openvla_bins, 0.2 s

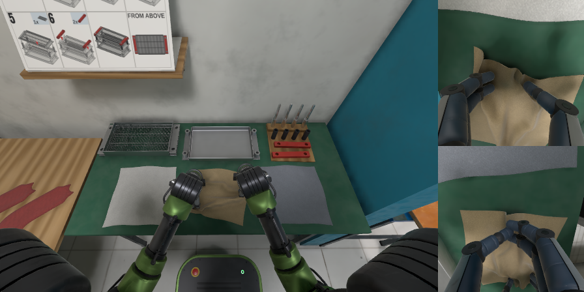R 95 177 767, 0 59 80, -2 80 -59, 0, tips 0 -4 141, 12 1 143, -12 -2 145. L -91 198 785, 0 59 81, 3 -81 59, 48, tips 0 29 143, 12 -36 146, -12 -35 146. Base. Head 0 55. Camera 1573, 0 -57 -82

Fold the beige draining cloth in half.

128 128 128 128 128 128 0 128 128 128 128 128 128 128 128 128 128 130 127 129 128 128 66 128 127 129 128 131 128 128 131 128 128 128 128 128 128
